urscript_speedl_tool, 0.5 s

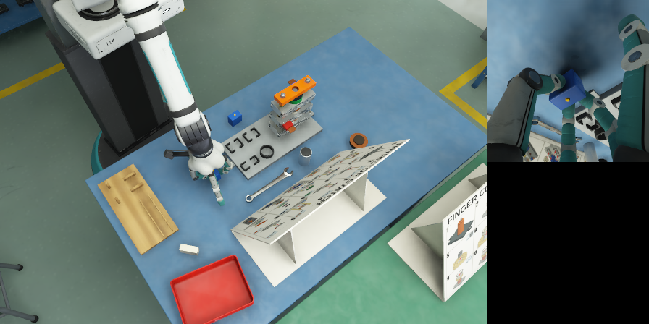R -89 985 519, 12 99 8, 83 -14 54, 24, tips 0 -19 146, 89 -29 145, 11 17 146, -11 17 146, -94 -30 144. Base. Camera 1025, 0 87 49, 100 0 0

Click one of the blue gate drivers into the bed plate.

speedl(in_tool([0.026, 0.085, -0.049, 0.05, -0.06, 0.68]), a=5)
rq_move(241)
set_thumb([0.000, 0.000, 0.000])
set_index([0.000, 0.000, 0.000])
set_middle([0.000, 0.000, 0.000])
set_ring([-0.002, 0.000, 0.000])
set_little([0.000, 0.000, 0.000])
set_base([0.000, 0.000, 0.000])
